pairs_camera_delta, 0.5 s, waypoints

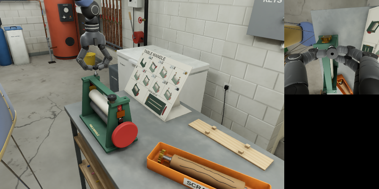R -222 -121 963, -2 89 45, 89 -19 42, 22, tips 0 -24 158, 15 22 160, -15 20 159. Camera 581, 2 -89 -45

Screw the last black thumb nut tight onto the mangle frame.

position x=-1 y=+6 z=+2 grip=-14 thumb thumb_x=+0 thumb_y=+7 thumb_z=-3 index index_x=+0 index_y=-9 index_z=-4 middle middle_x=+0 middle_y=-4 middle_z=-2
